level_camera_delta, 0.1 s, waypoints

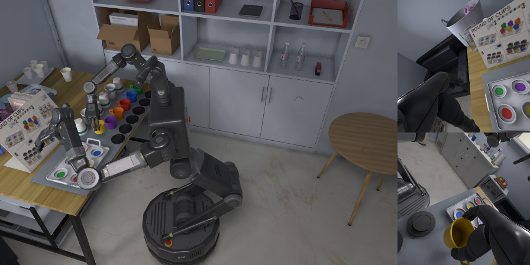R -614 1212 1449, 0 100 0, 11 0 -99, 65, tips 16 6 125, 24 86 125, 6 86 126, -10 41 58, -21 41 53. L -702 1042 1090, 0 100 0, 100 0 5, 96, tips 15 12 123, 21 -106 124, 4 -106 125, -13 -107 122, -28 -104 102. Base. Camera 2094, -1 66 75, 100 1 0

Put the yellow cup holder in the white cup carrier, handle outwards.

R498497481500528500484t500512500i499496500m500496499r500501499l501499500 L500500500500500500500 B500500500
